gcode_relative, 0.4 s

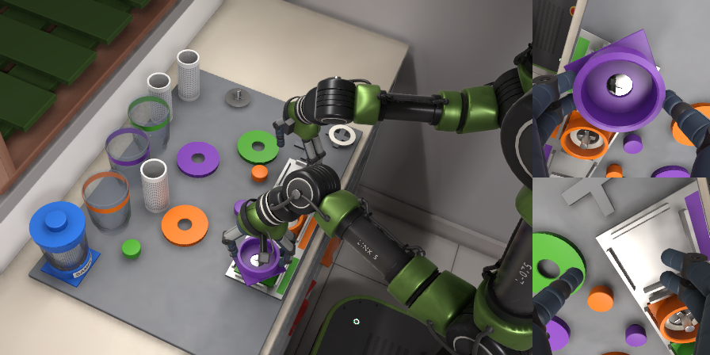R 436 -140 880, 0 1 -100, -92 40 1, 73, tips 0 -45 146, 12 45 146, -12 45 146. L 400 144 910, 0 1 -100, 94 35 0, 74, tips 0 45 145, 12 -47 147, -12 -46 147. Base. Camera 233 692 1918, 18 -57 -80, -91 -41 9

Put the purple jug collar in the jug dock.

T1 G91 G1 X25.2 Y-104.8 Z-20.8 A0.3 B-0.2 C-13.7 S73.1
T2 G91 G1 X0.8 Y-116.9 Z0.4 A0.0 B0.0 C-22.3 S59.5
